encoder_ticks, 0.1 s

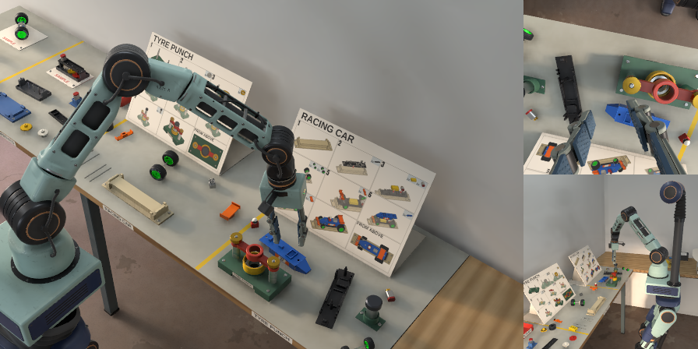R joints 16 38 -34 95 26 48 97, 452 -367 186, 8 -10 -99, -39 91 -12, 48. Torso joints 398. Base. Camera -517 -988 1414, 60 44 -67, 60 -80 2
2227,2482,1659,3124,2343,2592,3157,48,398,0,0,2048

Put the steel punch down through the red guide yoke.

2304,2502,1713,3071,2312,2577,2953,48,398,0,0,2048
